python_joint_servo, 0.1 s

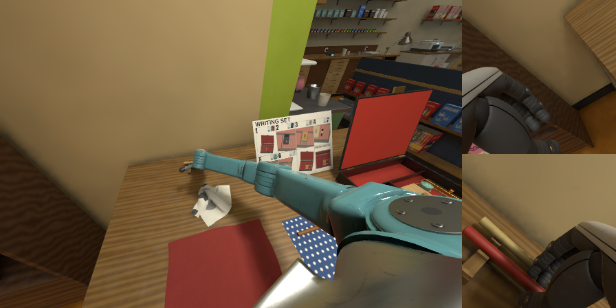R joints 61 19 -60 52 5 -55 72, 706 -270 825, 23 -11 -97, 87 -42 25, 17, tips 15 31 124, 21 62 125, 4 62 125. L joints 44 94 -41 132 66 -55 41, 415 359 1005, 1 0 -100, -99 13 -1, 23, tips 15 -28 124, 21 -66 125, 4 -66 125. Torso joints 309. Base. Head -36 39. Camera 137 -50 1376, 63 -45 -63, -58 -81 0
right.servo_j([1.071, 0.339, -1.055, 0.902, 0.087, -0.958, 1.260])
right.gripper.move(0.017)
right.move_thumb(0.015, 0.031, 0.124)
right.move_index(0.021, 0.062, 0.125)
right.move_middle(0.004, 0.062, 0.125)
left.servo_j([0.769, 1.642, -0.709, 2.308, 1.160, -0.954, 0.712])
left.gripper.move(0.023)
left.move_thumb(0.015, -0.028, 0.124)
left.move_index(0.021, -0.066, 0.125)
left.move_middle(0.004, -0.066, 0.125)
torso.move(0.309)
base.move(0.000, 0.000, 0.000)
head.move(-0.620, 0.680)

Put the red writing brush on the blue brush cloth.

right.servo_j([1.073, 0.336, -1.055, 0.894, 0.088, -0.954, 1.258])
right.gripper.move(0.011)
right.move_thumb(0.015, 0.033, 0.124)
right.move_index(0.021, 0.058, 0.125)
right.move_middle(0.004, 0.058, 0.125)
left.move_thumb(0.014, -0.028, 0.124)
left.move_middle(0.003, -0.066, 0.125)
head.move(-0.617, 0.681)
